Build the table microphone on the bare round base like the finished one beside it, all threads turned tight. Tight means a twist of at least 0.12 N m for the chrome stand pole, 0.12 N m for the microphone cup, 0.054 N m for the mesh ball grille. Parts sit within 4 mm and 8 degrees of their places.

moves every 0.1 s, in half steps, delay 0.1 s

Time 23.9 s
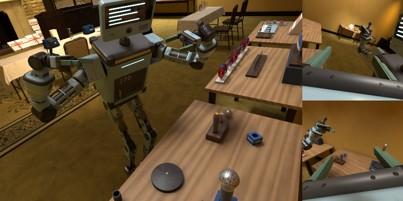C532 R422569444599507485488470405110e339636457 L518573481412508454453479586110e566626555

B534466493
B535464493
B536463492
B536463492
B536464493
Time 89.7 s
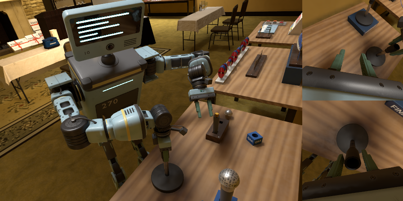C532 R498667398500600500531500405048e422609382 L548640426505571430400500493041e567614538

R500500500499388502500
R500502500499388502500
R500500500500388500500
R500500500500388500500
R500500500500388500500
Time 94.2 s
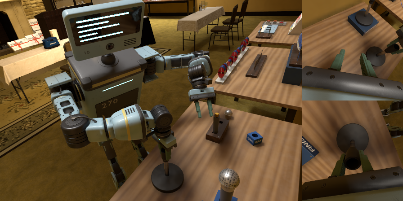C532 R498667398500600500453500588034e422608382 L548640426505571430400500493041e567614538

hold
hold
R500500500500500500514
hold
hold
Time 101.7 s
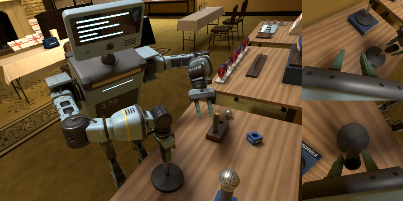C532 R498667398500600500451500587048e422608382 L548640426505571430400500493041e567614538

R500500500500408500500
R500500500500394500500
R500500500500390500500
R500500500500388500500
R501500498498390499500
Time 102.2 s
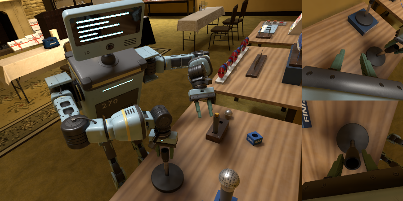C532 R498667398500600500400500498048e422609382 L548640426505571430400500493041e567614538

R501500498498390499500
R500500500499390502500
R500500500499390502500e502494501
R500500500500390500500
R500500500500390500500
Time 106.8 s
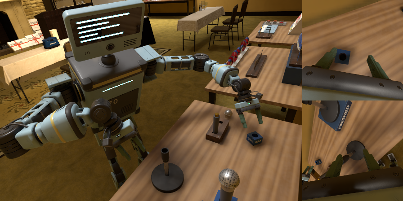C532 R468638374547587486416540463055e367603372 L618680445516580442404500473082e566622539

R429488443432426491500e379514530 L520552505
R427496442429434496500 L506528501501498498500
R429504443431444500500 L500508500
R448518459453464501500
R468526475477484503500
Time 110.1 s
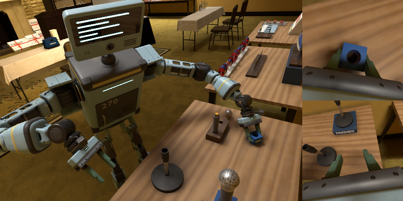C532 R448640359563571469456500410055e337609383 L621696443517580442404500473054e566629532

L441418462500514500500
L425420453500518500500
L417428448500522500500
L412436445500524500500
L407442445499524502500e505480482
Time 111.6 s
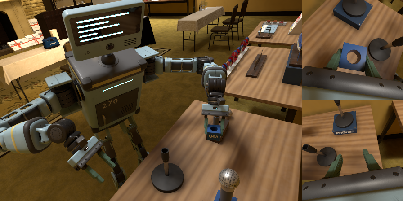C532 R448640359563571469456500410055e337609383 L547651407482580443405500531054e567616513

L386468470499522502500
L387472472499522502500e487486438
L385476476500522500500
L384484478500522500500
L386498481500518500500
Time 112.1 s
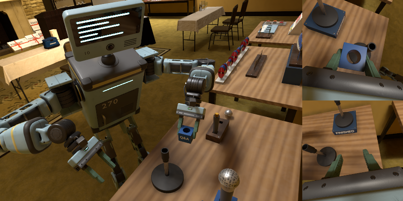C532 R448640359563571469456500410055e337609383 L512643399469580449414500552054e563613495

L396514485500512500500
L430528490499508502500
L465536496
L489524499
L498508499
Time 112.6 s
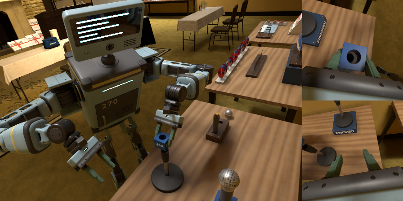C532 R448640359563571469456500410055e337609383 L495649397465580451418500557054e559616486

hold
R498500499
L502502501503500499500
L503510495508500493500
L504520489516500488500
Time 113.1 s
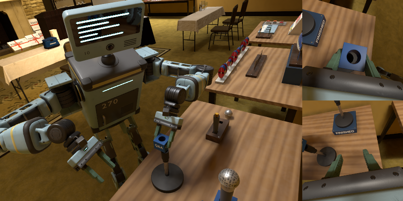C532 R448640359563571469456500410055e336609383 L496650397466581452418500557054e558616485

L502524488519500488500e480480463
L500524491516500488500
L502518497509500492500
L502512501
L501506503
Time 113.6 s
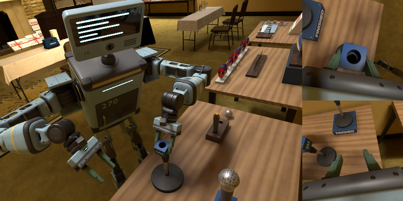C532 R448640359563571469456500410055e336609383 L496655394474589463418500557054e554613478

L502506504
L505506507
L505506507
L504502505494500506500
L502498504485500510500
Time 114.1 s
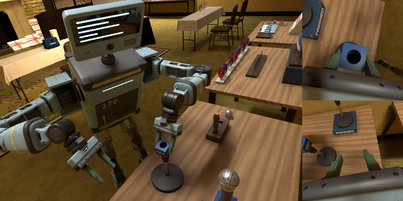C532 R448641358563571469456500410055e336609383 L497656395473588461418500557054e556614480

L502498504481498512500
L502498501481500512500
L500502500489500507500
L498506499
L498510499
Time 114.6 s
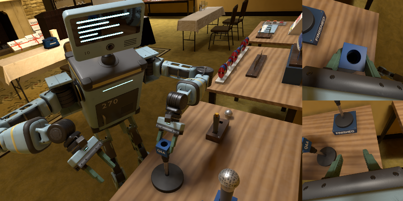C532 R448640359563571469456500410055e336609383 L497656396466580451418500557054e559619487

L500510500
L502508501
hold
hold
L500508500502500501528
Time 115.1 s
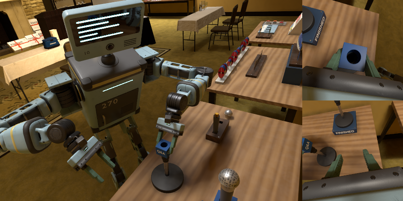C532 R448640359563571469456500410055e336609383 L497657396466580450418500557054e559620487

hold
hold
hold
hold
hold
L502486501
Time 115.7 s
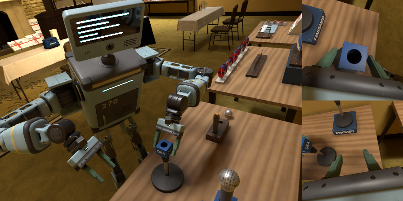C532 R448640359563571469456500410055e336609383 L497658396465580451418500557082e559620487

L504460505
L512436511
L520424518500498500500
L542426526498490499478
L572444539497478501500e529468570
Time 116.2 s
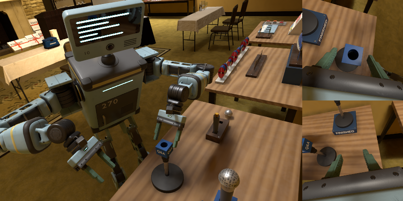C532 R448640358563571469456500410055e336609383 L502642399468580449416500554075e561612491

L593464551496470502500
L602480560495466501500
L600494566495464501500
L596504570496464502500
L591512575497466501500
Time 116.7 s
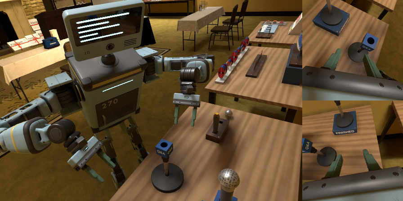C532 R448640359563571469456500410055e336609383 L526637414482577438404500528060e568611520

L588516580496466500500e496498617
L584520582496466500500
L578524586496466500500
L571530589496466500500
L568534591494468499500
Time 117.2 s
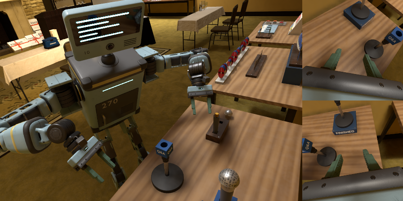C532 R448640359563571469456500410055e336609383 L550642437503574433400500495060e563611552

L562540593496468500500
L558548593496466500500
L550558586497470498500
L543570575497474498500e456490560
L533568551498482499500
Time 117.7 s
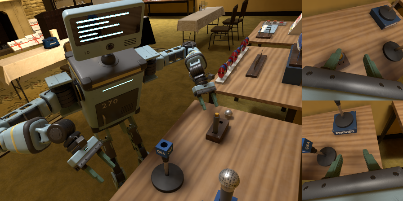C532 R448640359563571469456500410055e336609383 L565655462525570433406500466060e550607576

L519556523498492499500
L510538503
L504518498
hold
hold
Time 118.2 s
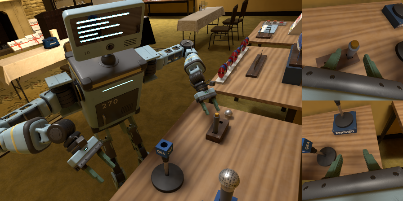C532 R448640359563571469456500410055e336609383 L569666466529569434408500460060e549607577

L505514487
L510528474
L512534470
L514534471502498501500
L512528475
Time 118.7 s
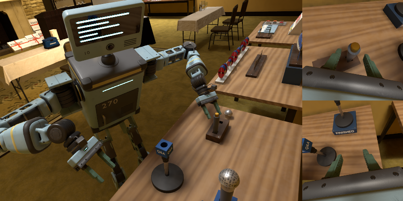C532 R448640358563571469456500410055e336609383 L571672461529570434408500460060e555611570

L509522480500500500460
L504512489498500499460
L502504497500500500460
L500500500500500500461
hold
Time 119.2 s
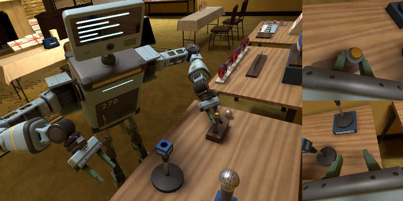C532 R448640359563571469456500410055e336609383 L573676457529570434408500460032e557612567

hold
L500494500
L500472500
L500444500
L495422497
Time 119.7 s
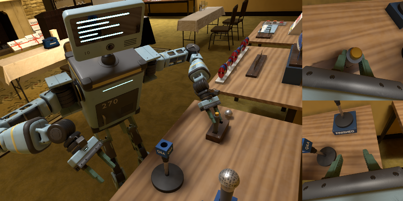C532 R448640359563571469456500410055e336609383 L573670458529570434408500460032e556611568

L489412491500502500500
L469408473500508500500
L449410457500514500500
L435418445502516501500
L427426438502516501500
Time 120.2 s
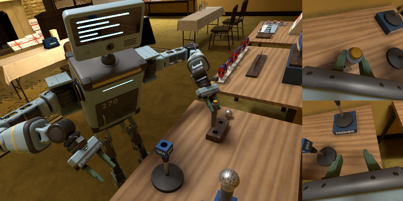C532 R448640359563571469456500410055e336609383 L563646449523571433405500468032e559610563

L423432433500516500500e537494415
L419438431500516500500e534486411
L418442430498516499500e529484401
L419448428499516502500e522486393
L417452427499516502500e513478388
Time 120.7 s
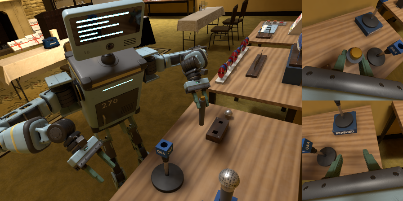C532 R448641359563571469456500410055e336609383 L543631432514571431402500481032e567607536

L414450428498518499500
L413456427498516499500
L413458427497516501500
L413462427497516501500e478472393
L411466426497516501500e468468394
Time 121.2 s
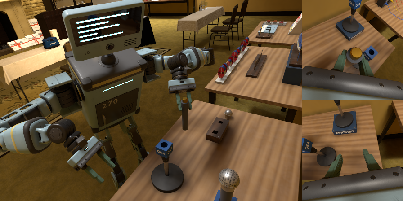C532 R448640359563571469456500410055e336609383 L519619412502570429400500497032e565600505

L413476427500514500500
L419486431500512500500
L440500448497506501500
L464514470497502501500
L485512489
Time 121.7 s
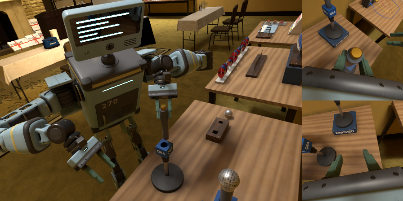C532 R448641358563571469456500410055e336609383 L499616394495570428400500506032e556597484

L497504498
hold
hold
L503516502
L504532505
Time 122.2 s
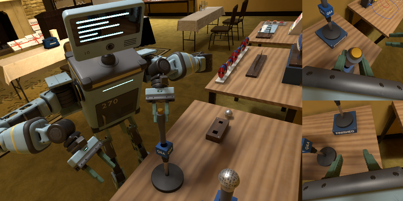C532 R448640359563571469456500410055e336609383 L498618394495570428400500507032e556598483

L502540504
L502540501e504516505
L500540500
L500542500
L502546501
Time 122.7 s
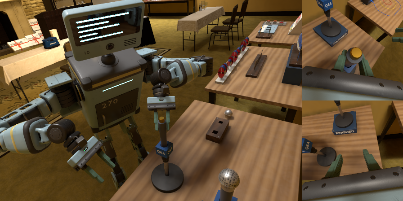C532 R448640359563571469456500410055e336609383 L498630394495570428400500507032e558604484

L500544500
L500540500
L499534502
L500526500
L500518500
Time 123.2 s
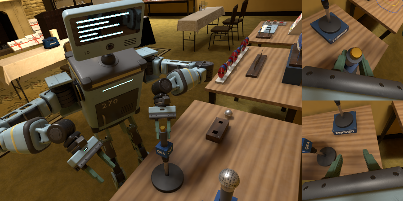C532 R448640359563571469456500410055e336609383 L498641394495570428400500507032e558611485

L500510500
hold
L500504500
L500504500502500501500
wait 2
L500504500502500501530
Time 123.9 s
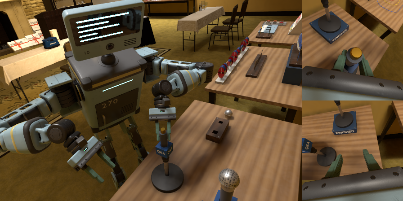C532 R448640359563571469456500410055e336609383 L498641394495569428400500507032e558611485

hold
hold
hold
hold
hold
L500498504
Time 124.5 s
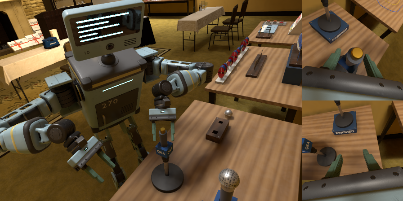C532 R448640359563571469456500410055e336609383 L498641394495570429400500507062e558612485

L502480522e506482513
L502458540e513468526
L506442554
L516440560503498499515
L551454564506488501500
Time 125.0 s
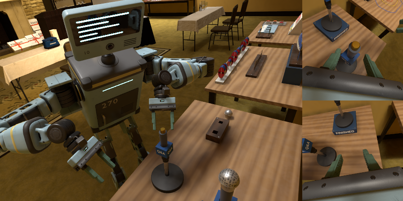C532 R448640359563571469456500410055e336609383 L500630405495570429400500506066e562604493

L587474566511478504500
L609496567517468507500e525490593
L614512567518462508500e517492588
L613524569520458509500e511500582
L610528569520458509500
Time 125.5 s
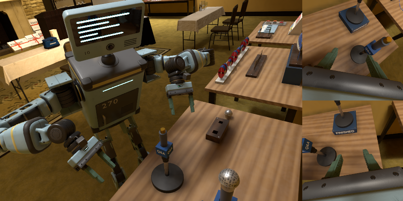C532 R448640359563571469456500410055e336609383 L528629424511580441403494475077e567602517

L606534572519458511500
L605536574518458513500
L602540576518458513500
L598542579518458513500
L594542581517456514500e489506567
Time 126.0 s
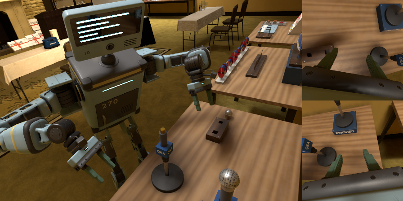C532 R448640359563571469456500410055e336609383 L557640445520590462422491438077e567607538

R503500502 L591544582515456513500e487504564
R521496516497496494500 L586546583515458513500
R542490535494490487505 L582550586514458515500
R561488555491482476500e519506490 L581552588512458516500
R573486569488476465500e519516490 L579554588512458516500
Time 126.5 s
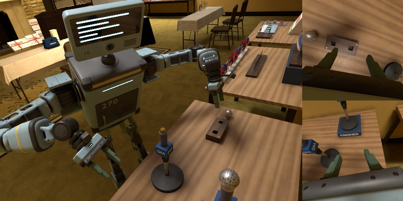C532 R456639366572562471463500407060e339610381 L580653468517597483455492411077e563609554

R573488578486474460500e519530490 L571556589512458516500
R569492581488474461500e525542489 L567558589512458516500
R566494581490472460500e531556490 L562562588511458518500
R564500578494474462500e537568491 L559568586509460517500
R556508564495478468500e539574497 L546566572506470513500
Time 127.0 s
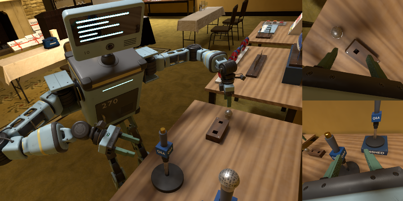C532 R476637388595529487487500401060e348623378 L599670493505600497494498400077e559611562

R549512551498482471500e537586507 L536560557505480507500
R543518541498484476500e536600518 L530558545502486504500
R537524523499490486500e532588521 L519556531501492503500
R528522511499496493500e525560517 L510546519502496501500
R516510504 L504522505
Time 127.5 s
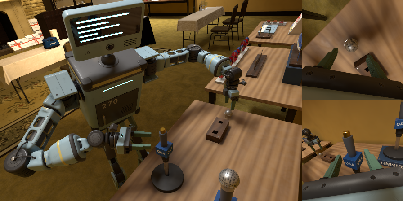C532 R487641397599511499499500400060e357645382 L606685504500600500506500400077e559612563

L500506500
hold
hold
R519500504 L501524503
R540500507e545528502 L501546503
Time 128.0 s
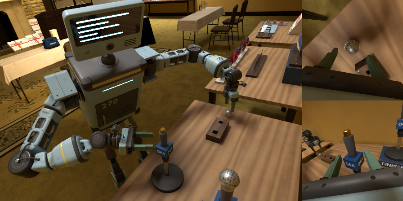C532 R490642398599510499499500400060e359646382 L605690505500600501506501400077e559613562

R551500504e554536506 L502556501
R550502501e554530506 L502552501
R546500501e551526508 L500546500
R539500499500500500497e542524510 L498536499498500499497
R523500499e524514507 L499520502
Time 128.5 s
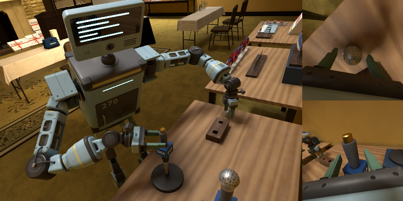C532 R502642398599511499499500400058e373654384 L606701505500600500506500400074e561615559

R506500501500500500497 L500506500500500500497
hold
R498500499500500500497 L498500499500500500497
L500500500
R500500500500500500497 L502500501500500500497
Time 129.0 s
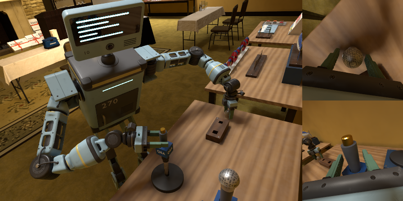C532 R503642398599511499499500400048e374655384 L606702505500600500506500400065e561615559

R500500500
R500500500500500500497 L498500499500500500497
hold
R500500500500500500497 L500500500500500500497
hold
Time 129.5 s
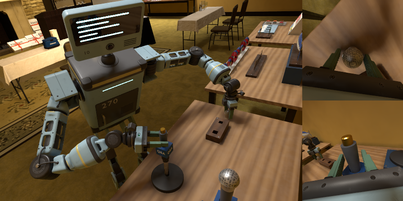C532 R503642398599511499499500400043e374655384 L606702505500600500506500400059e561615559

R500500500500500500497 L500500500500500500497
hold
R500500500500500500497 L500500500500500500497
hold
R500500500500500500497 L500500500500500500497
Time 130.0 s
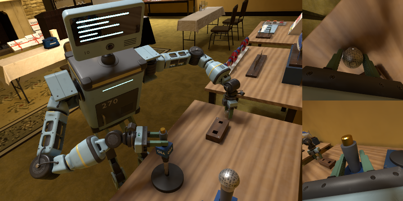C532 R503642398599511499499500400037e374655384 L606702505500600500506500400053e561615559

hold
R500500500500500500497 L500500500500500500497
hold
R500500500500500500497 L500500500500500500497
hold
L500494500
L498470496
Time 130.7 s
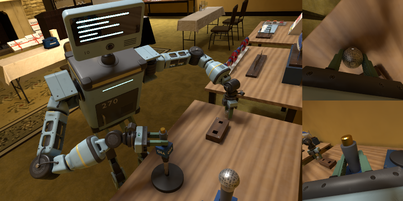C532 R503642398599511499499500400031e374655384 L605702505500600500506500400047e561615559

L492444491
L474422474500496500500
L456412456500494500500
L444412445500492500500
L438416439499490502500
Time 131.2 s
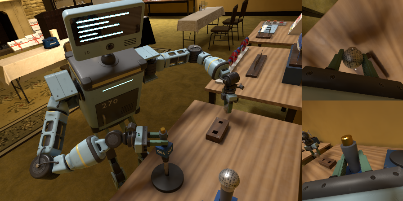C532 R503642398599511499499500400031e374655384 L597681496501600500511500401047e559612562

L434422435501488503500
L433426432501488503500
L432428429500490500500
L429430430500490500500
L429432430501488503500e521486443
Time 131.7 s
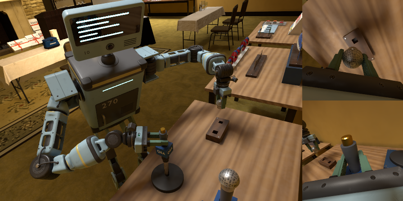C532 R503642398599511499499500400031e374655384 L580662479501600500520500402047e563611553

L429434427501488503500e520480436
L429434427500490500500
L428438429500490500500
L427438426499488502500
L425440425501488503500
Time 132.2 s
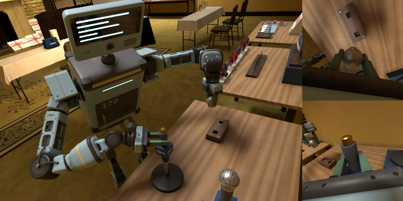C532 R503642398599511499499500400031e374655384 L560644459500600500531500405047e568605532

L425440425502490501500e500468403
L425442425500490500500e492460406
L423444424500490500500e482444409
Re499498502 L424444423499490502500e471424414
L424448423499488502500e461422418
